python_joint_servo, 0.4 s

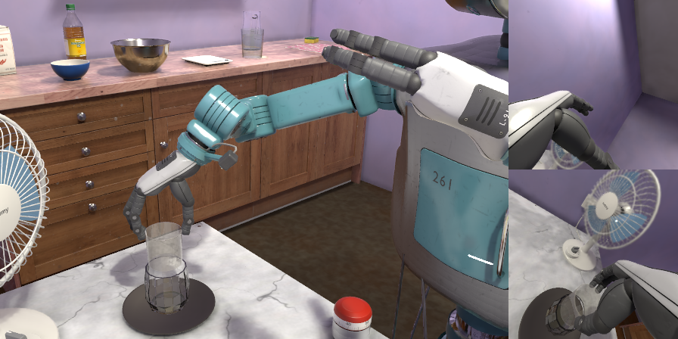R joints 73 44 -54 108 -142 98 -112, 582 -256 160, 0 1 -100, 93 -37 -1, 56, tips 15 11 124, 21 83 125, 4 82 125. L joints 49 27 -4 129 74 -48 73, 472 98 484, -4 -100 9, -94 1 -34, 96, tips 15 12 123, 21 -106 124, 4 -106 125. Torso joints 223. Camera 828 447 561, -48 -80 -37, -86 51 1
right.servo_j([1.266, 0.768, -0.949, 1.886, -2.476, 1.702, -1.953])
right.gripper.move(0.056)
right.move_thumb(0.015, 0.011, 0.124)
right.move_index(0.021, 0.083, 0.125)
right.move_middle(0.004, 0.082, 0.125)
left.servo_j([0.855, 0.465, -0.070, 2.252, 1.297, -0.840, 1.268])
left.gripper.move(0.096)
left.move_thumb(0.015, 0.012, 0.123)
left.move_index(0.021, -0.106, 0.124)
left.move_middle(0.004, -0.106, 0.125)
torso.move(0.223)

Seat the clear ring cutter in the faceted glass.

right.servo_j([1.244, 0.774, -0.959, 1.881, -2.491, 1.675, -1.948])
right.gripper.move(0.041)
right.move_thumb(0.015, 0.022, 0.123)
right.move_index(0.021, 0.075, 0.125)
right.move_middle(0.004, 0.077, 0.124)
